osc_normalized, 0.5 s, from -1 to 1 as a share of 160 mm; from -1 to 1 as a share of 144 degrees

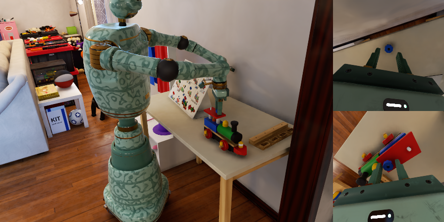R 550 -64 162, -1 0 -100, -31 95 0, 37. L 525 504 54, 12 3 -99, 26 -97 0, 46. Base. Camera 657 -1221 711, -28 86 -43, 96 28 -6

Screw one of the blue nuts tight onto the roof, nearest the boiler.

[-0.007, -0.007, -0.001, 0.001, -0.001, 0.423, 0.33, 0.000, 0.000, 0.000, 0.000, 0.000, 0.000, 0.17, 0.000, 0.000, 0.000]
